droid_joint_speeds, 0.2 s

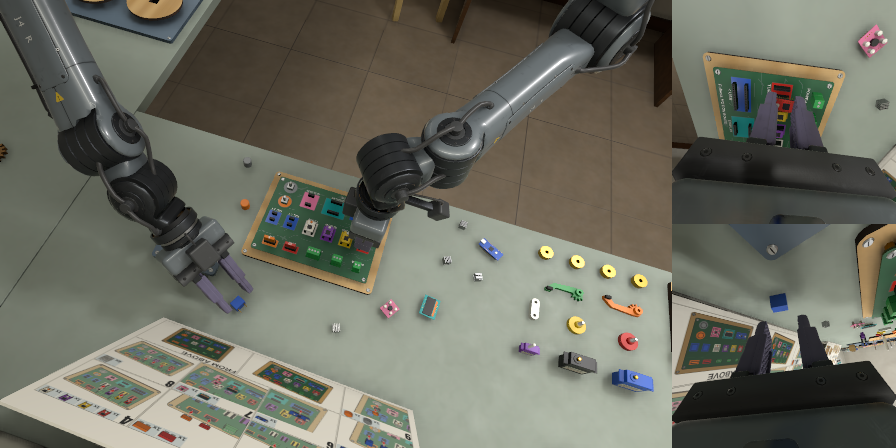R joints 36 39 -88 78 -12 2 41, 438 -101 47, 29 64 -71, -91 42 0, 34. L joints -11 10 -32 99 -22 -84 -38, 277 71 57, 0 0 -100, 100 -5 0, 20. Torso joints 625. Base. Camera 595 62 703, -45 -6 -89, -29 95 8

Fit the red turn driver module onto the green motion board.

[0.00, 0.00, 0.00, 0.00, 0.00, 0.00, 0.00, 0.64, -0.02, 0.06, -0.06, -0.03, 0.12, 0.08, 0.15, 1.00, 0.000, 0.000, 0.000, 0.00]
